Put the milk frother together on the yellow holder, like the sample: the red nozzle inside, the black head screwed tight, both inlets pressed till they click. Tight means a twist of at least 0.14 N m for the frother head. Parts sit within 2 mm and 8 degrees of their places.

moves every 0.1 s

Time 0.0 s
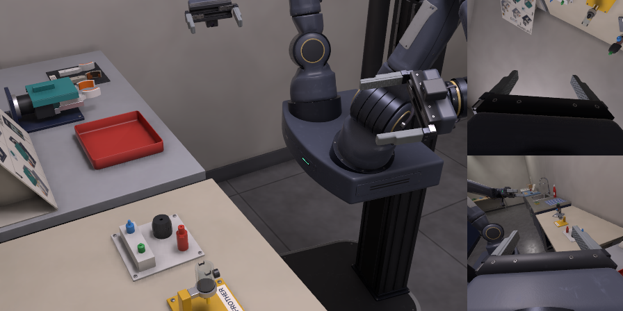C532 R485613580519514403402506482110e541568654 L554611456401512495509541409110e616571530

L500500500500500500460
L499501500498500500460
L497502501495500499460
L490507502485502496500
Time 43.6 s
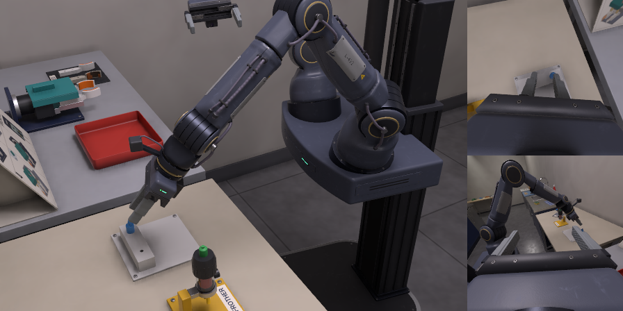C532 R485613580519514403402506482110e541568654 L441676471439579494491500600033e530584509

L488508516500507501500
L494504508500503501500
hold
L501500501501501500500
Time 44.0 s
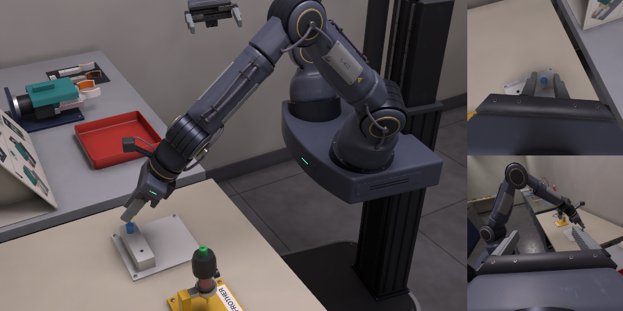C532 R485613580519514403402506482110e541568654 L437679475438578498498500600033e528586508

L501499500
L501499499500500500500
hold
L502502500
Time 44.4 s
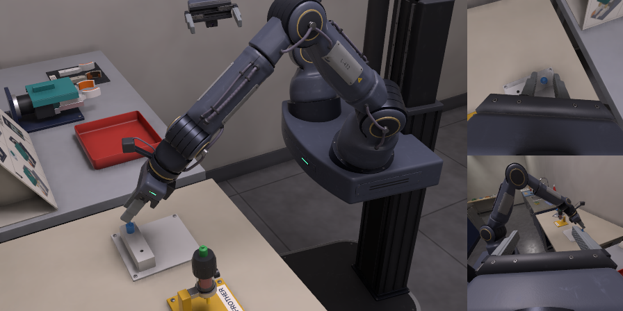C532 R485613580519514403402506482110e541568654 L437679475438579499498500600033e528586508

L502505499
L501511499
L501516499
L501517500
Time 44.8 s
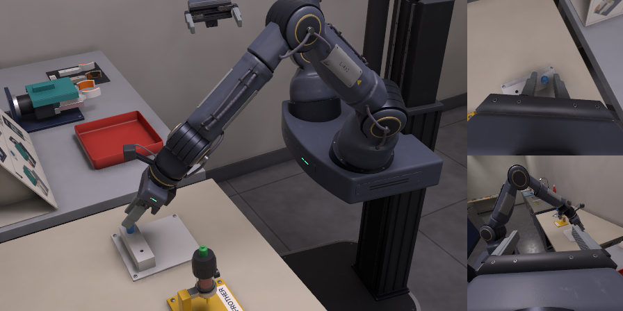C532 R485613580519514403402506482110e541568654 L437683475438579499498500600033e527588505

L501514500
L501509501
L501504500
hold
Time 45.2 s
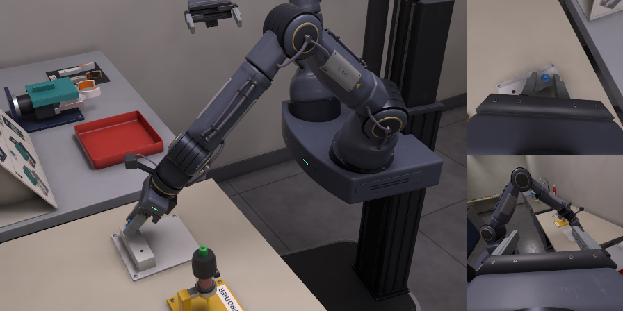C532 R485613580519514403402506482110e541568654 L437688475438579499498500600033e526590503

hold
L501499501500500500467
hold
hold
hold
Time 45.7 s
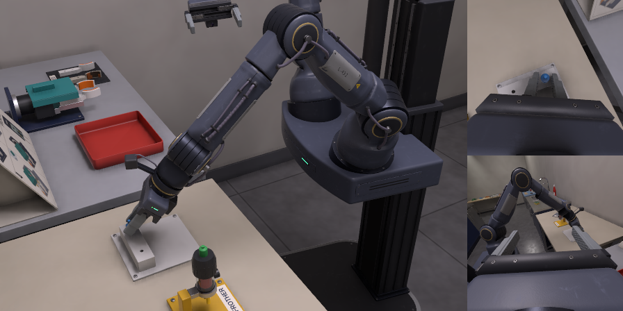C532 R485613580519514403402506482110e541568654 L437688475438579499498500600019e526590503

hold
hold
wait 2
L501496500
L501492500
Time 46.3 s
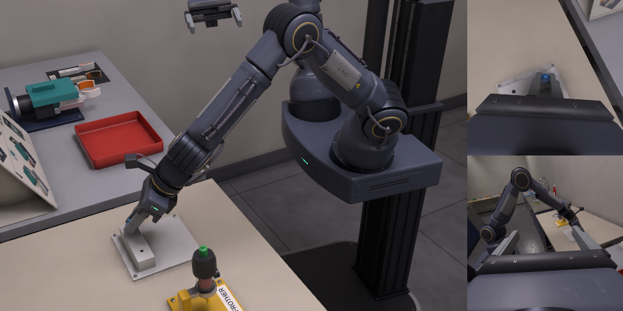C532 R485613580519514403402506482110e541568654 L437687475438579499498500600016e526590503

L501485500
L502480500500498500500
L505481497504493501500
L509486495510486501500
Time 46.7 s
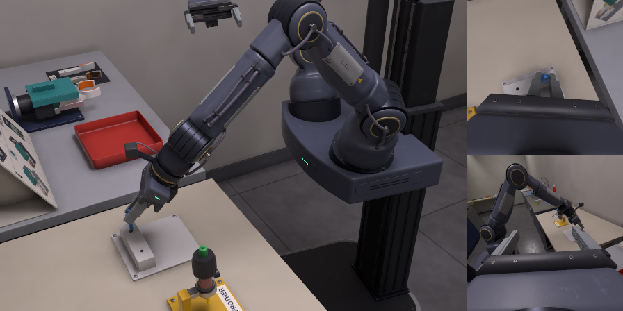C532 R485613580519514403402506482110e541568654 L438681474438578498493497600016e528586506

L516493489518474503500e508493503
L524498484525464505500e511492499
L531498479530457506500e517490492
L535498477532456507500e520490488
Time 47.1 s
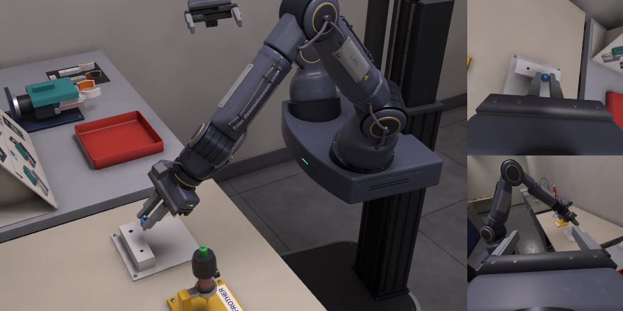C532 R485613580519514403402506482110e541568654 L449679466435576492443458571016e534582505

L537499475533455509500e523491485
L537499475533454510500e523492485
L536499475534455511500e523493486
L536499476533457512500e522495487
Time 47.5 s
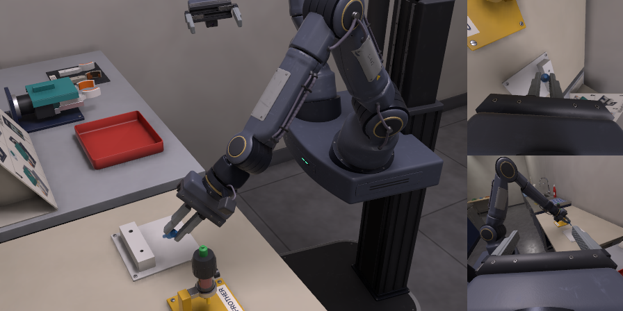C532 R485613580519514403402506482110e541568654 L465679455432571484429430493016e544578499

L537499475534457513500e522495488
L536498476533458514500
L537498475534457516500
L537499475534458517500
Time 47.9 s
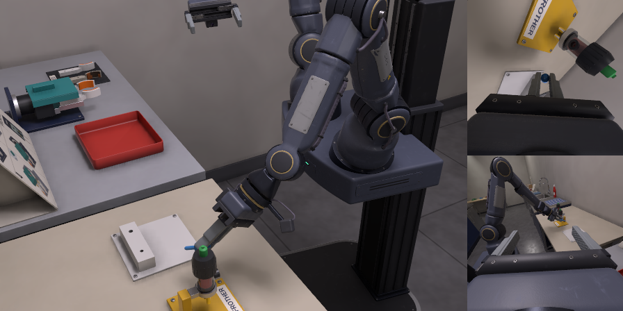C532 R485613580519514403402506482110e541568654 L480678445430566474473441424016e553576494

L536499475534459518500
L535498477533460519500
L529498481530465518500
L523498485526471516500
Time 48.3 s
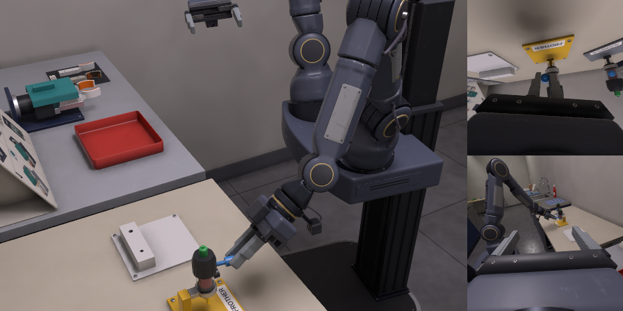C532 R485613580519514403402506482110e541568654 L493678436430562466528480406016e561576490

L514499491517482510500
L507499496509490505500
L503499499
hold
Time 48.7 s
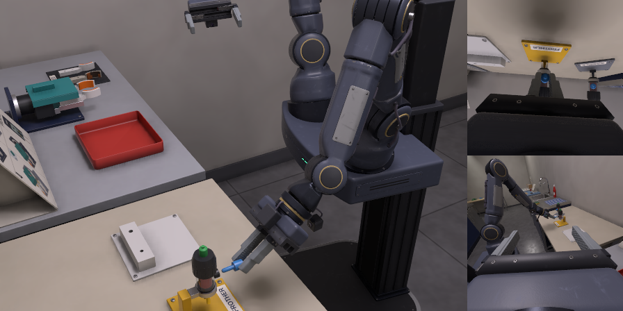C532 R485613580519514403402506482110e541568654 L497678433430562463546500411016e564576489

hold
L501500501500500500500
hold
L500499501
L499499501
L497500500
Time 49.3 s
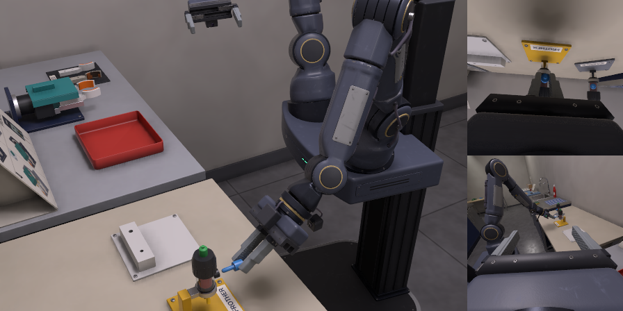C532 R485613580519514403402506482110e541568654 L497678433430562463546500411016e564576489

L496500499
L494499497
L492499496
L492500496
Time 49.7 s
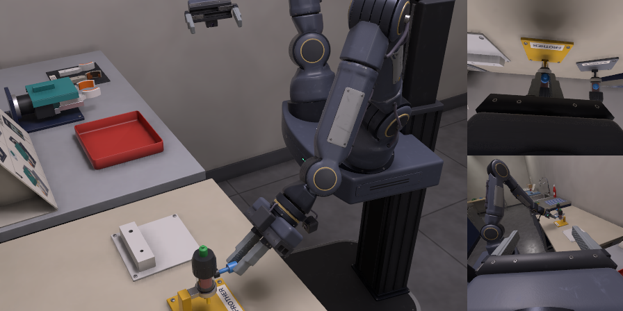C532 R485613580519514403402506482110e541568654 L494678432430562463546500411016e562577488

L491499496500500501500
L490499495
L491499495
L492499496
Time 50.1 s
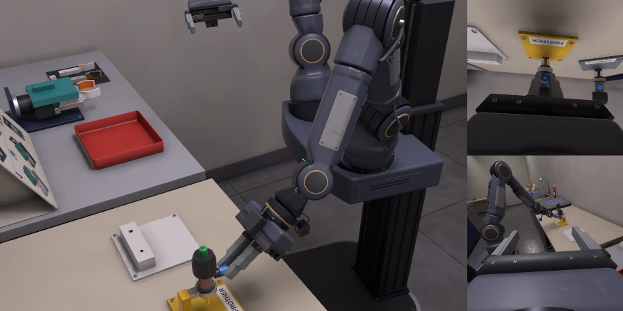C532 R485613580519514403402506482110e541568654 L490678430430562464546500411016e560578487

L492499496
L490499495
hold
hold
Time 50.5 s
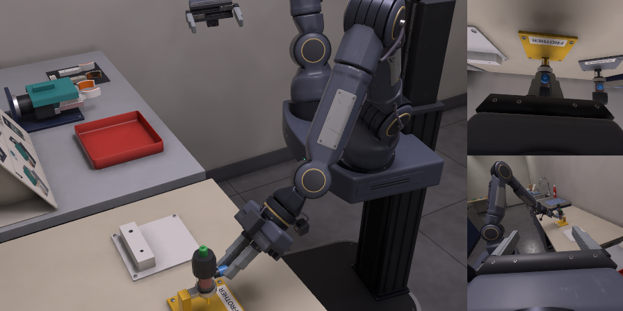C532 R486613580519514403402505482110e541568654 L490678430431563464547500411016e559579487

hold
L495499497
L498499499
L500499500
L501499501
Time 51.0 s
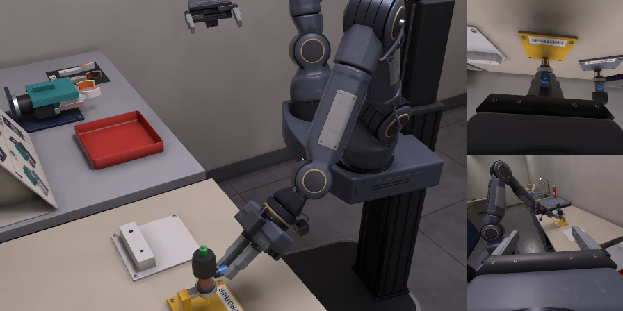C532 R485613580519514403402506482110e541568654 L490678430430562464546500411016e560578487

L501499502
hold
hold
L501499502500500500517
hold
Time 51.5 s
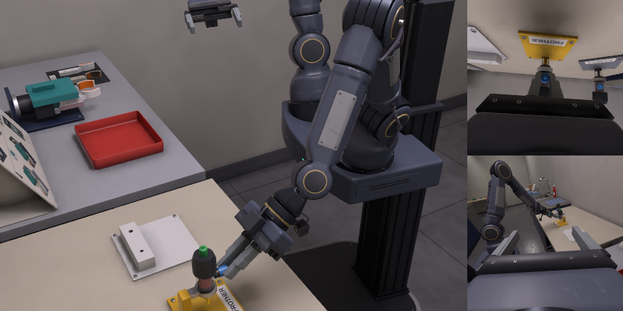C532 R485613580519514403402506482110e541568654 L490678430430562463547500412016e560578487

hold
hold
L502499500
hold
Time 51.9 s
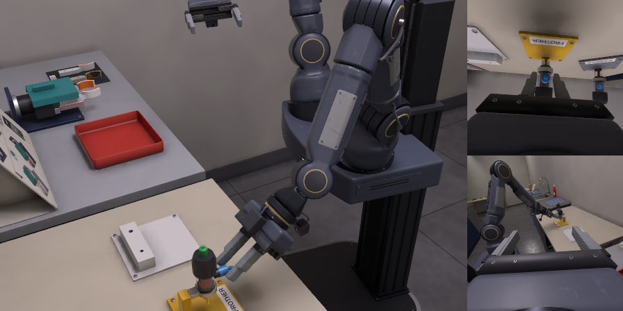C532 R485613580519514403402506482110e541568654 L490678430430562463547500411033e560578487

hold
hold
L502497501
L503494502
L508485505
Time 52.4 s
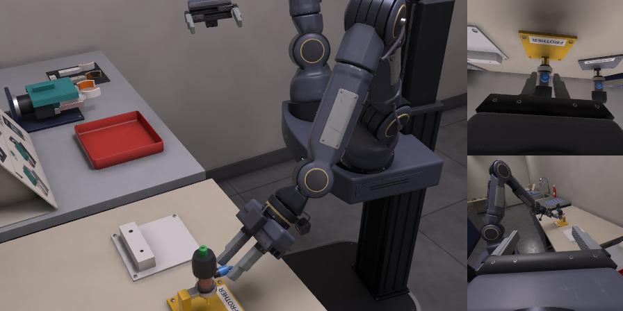C532 R485613580519514403402506482110e541568654 L490678430430562463547500412033e561578487

L513476507500500500540
L517467509500500500540
L518463510500500500540
L517465509500500500540
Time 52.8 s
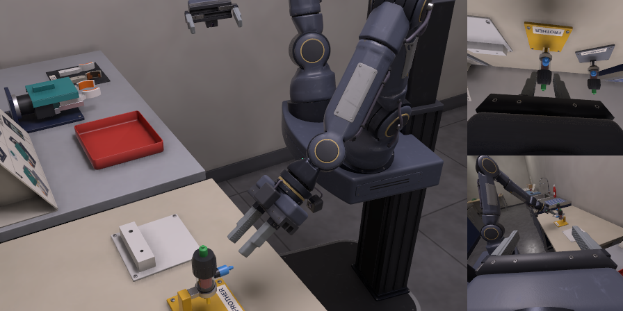C532 R485613580519514403402506482110e541568654 L497664434430561463547500412033e576571494

L514473508500500500540
L509483505500500500540
L505491502500500500540
L502497501500500500537
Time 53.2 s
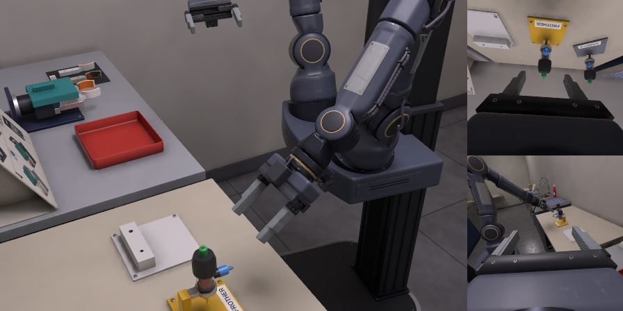C532 R485613580519514403402506482110e541568654 L501656436430561463547500412086e584569500

hold
hold
hold
hold
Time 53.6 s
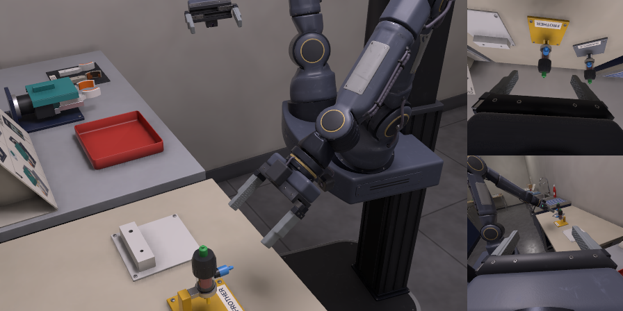C532 R485613580519514403402506482110e541568654 L501656436430561463547500412110e584569500

hold
hold
hold
hold
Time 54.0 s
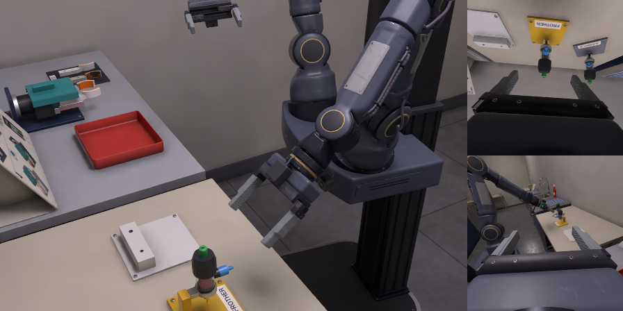C532 R485613580519514403402506482110e541568654 L501656436430561463547500412110e584569500

hold
hold
hold
hold
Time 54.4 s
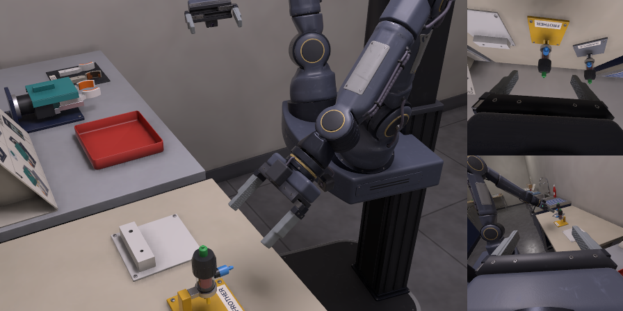C532 R485613580519514403402506482110e541568654 L501656436430561463547500412110e584569500

done
